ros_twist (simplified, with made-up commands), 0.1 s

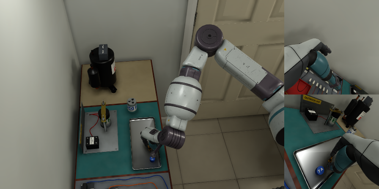R 686 -252 29, 0 0 -100, 59 -80 0, 14, tips 22 34 153, 23 82 154, 9 54 88. L 717 280 424, 47 -77 -44, -79 -59 17, 119, tips 21 13 152, 30 -130 154, 6 -130 154. Base. Camera 717 427 1259, 0 -63 -77, -100 1 -1

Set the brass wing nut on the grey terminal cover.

right_twist: {linear: {x: 0.000, y: 0.000, z: 0.000}, angular: {x: 0.00, y: 0.00, z: 0.00}}
right_gripper: {position: 0.001}
right_thumb: {thumb_x: 0.000, thumb_y: 0.000, thumb_z: 0.000}
right_index: {index_x: 0.000, index_y: 0.000, index_z: 0.000}
right_middle: {middle_x: 0.000, middle_y: 0.002, middle_z: -0.011}
left_twist: {linear: {x: 0.000, y: 0.000, z: 0.000}, angular: {x: 0.00, y: 0.00, z: 0.00}}
left_gripper: {position: 0.119}
left_thumb: {thumb_x: 0.000, thumb_y: 0.000, thumb_z: 0.000}
left_index: {index_x: 0.000, index_y: 0.000, index_z: 0.000}
left_middle: {middle_x: 0.000, middle_y: 0.000, middle_z: 0.000}
cmd_vel: {linear: {x: 0.000, y: 0.000}, angular: {z: 0.00}}
